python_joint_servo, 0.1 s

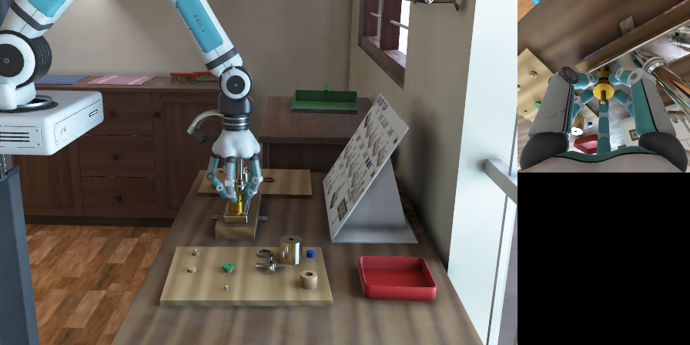R joints -7 33 117 -1 30 -3, 518 53 897, 0 -1 -100, 99 17 0, 37, tips 0 -27 146, 25 -8 147, 15 21 146, -15 21 147, -25 -8 147. Torso joints 736. Base. Camera 678 -1242 1352, -8 95 -30, 100 8 0
arm.servo_j([-0.115, 0.570, 2.045, -0.009, 0.528, -0.044])
arm.gripper.move(0.037)
arm.move_thumb(0.000, -0.027, 0.146)
arm.move_index(0.025, -0.008, 0.147)
arm.move_middle(0.015, 0.021, 0.146)
arm.move_ring(-0.015, 0.021, 0.147)
arm.move_little(-0.025, -0.008, 0.147)
torso.move(0.736)
base.move(0.000, 0.000, 0.000)

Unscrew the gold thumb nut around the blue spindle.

arm.servo_j([-0.115, 0.570, 2.045, -0.009, 0.528, -0.047])
arm.gripper.move(0.029)
arm.move_thumb(0.000, -0.023, 0.147)
arm.move_index(0.020, -0.006, 0.147)
arm.move_middle(0.013, 0.018, 0.147)
arm.move_ring(-0.012, 0.017, 0.147)
arm.move_little(-0.019, -0.006, 0.147)
